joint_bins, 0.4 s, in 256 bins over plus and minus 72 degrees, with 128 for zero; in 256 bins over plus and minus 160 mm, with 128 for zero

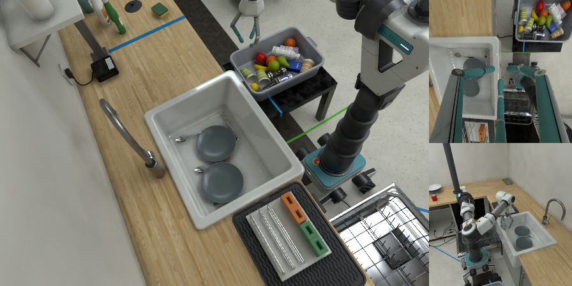R joints 70 99 -51 127 -82 102 63, 294 -411 433, 8 -9 -99, -83 54 -11, 32, tips 0 -22 200, 19 11 200, -19 11 200. Torso joints 473. Base. Camera 731 329 1285, -11 -45 -89, -86 49 -14

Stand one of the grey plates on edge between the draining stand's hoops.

132 113 111 126 114 122 102 46 128 128 128 128 128 128 128 128 128 127 128 128 128
